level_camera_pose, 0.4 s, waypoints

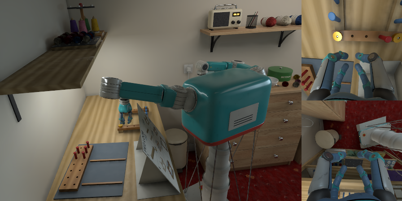R 329 645 1378, 0 100 -2, -55 -2 -83, 40, tips 0 -27 123, 27 0 123, 0 26 123, -26 0 123. L -188 684 1121, -3 100 -1, 64 3 77, 27, tips 0 21 123, 20 0 123, 0 -20 123, -20 0 123. Base. Camera 792, -2 44 90, 100 5 0
R582661595500600498445498417040t500500500i500500500m500500500r500500500 L453671530497600499564503577027t500500500i500500500m500500500r500500500 B500500500

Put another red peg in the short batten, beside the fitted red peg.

L419671508499600500563501577026t500499500m500499500
